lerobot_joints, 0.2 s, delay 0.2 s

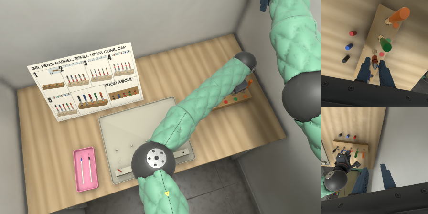R joints 108 -13 114 46 51 101 -46, 993 -385 413, -30 -8 -95, 28 -96 0, 30. L joints 88 0 -101 67 92 -78 -19, 846 -235 122, -1 0 -100, -100 -6 1, 22. Torso joints 716. Base. Camera 534 220 1068, 34 -14 -93, -38 -92 0
{"right_j1.pos": 108.3, "right_j2.pos": -12.8, "right_j3.pos": 114.3, "right_j4.pos": 45.6, "right_j5.pos": 51.1, "right_j6.pos": 101.0, "right_j7.pos": -46.0, "right_grip.pos": 27, "left_j1.pos": 87.9, "left_j2.pos": -0.1, "left_j3.pos": -101.5, "left_j4.pos": 67.4, "left_j5.pos": 92.1, "left_j6.pos": -78.4, "left_j7.pos": -18.8, "left_grip.pos": 20, "t1.pos": 716.0, "forward.pos": 0.0, "left.pos": 0.0, "turn_left.pos": 0.0}

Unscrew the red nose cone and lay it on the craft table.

{"right_j1.pos": 108.2, "right_j2.pos": -12.8, "right_j3.pos": 114.3, "right_j4.pos": 45.6, "right_j5.pos": 51.1, "right_j6.pos": 101.0, "right_j7.pos": -45.9, "right_grip.pos": 27, "left_j1.pos": 87.6, "left_j2.pos": -0.1, "left_j3.pos": -101.2, "left_j4.pos": 67.4, "left_j5.pos": 91.6, "left_j6.pos": -78.6, "left_j7.pos": -70.2, "left_grip.pos": 20, "t1.pos": 717.2, "forward.pos": 0.0, "left.pos": 0.0, "turn_left.pos": 0.0}
